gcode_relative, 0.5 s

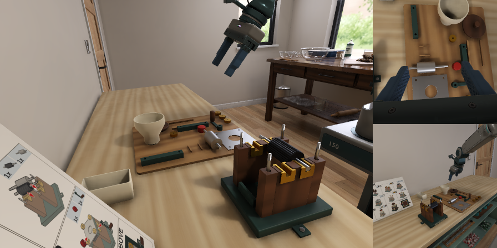R 552 -163 266, 51 -20 -84, -2 -97 22, 78. Base. Camera 824 374 342, -25 -89 -39, -95 30 -6

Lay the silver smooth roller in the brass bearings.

G91 G1 X6.1 Y-2.8 Z-53.4 A2.2 B5.0 C0.1 S77.7
